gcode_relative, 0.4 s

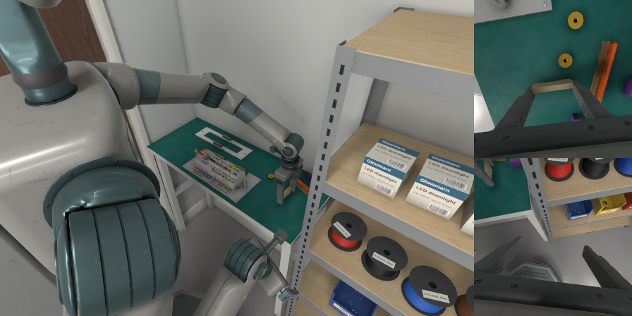R 373 -162 133, 46 12 -88, 3 -99 -12, 128. L 627 127 30, 0 0 -100, 95 32 0, 79. Base. Camera 122 -442 883, 34 67 -66, 87 -49 -5

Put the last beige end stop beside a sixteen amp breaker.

T2 G91 G1 X-37.6 Y47.9 Z68.7 A0.0 B0.0 C0.0 S66.5
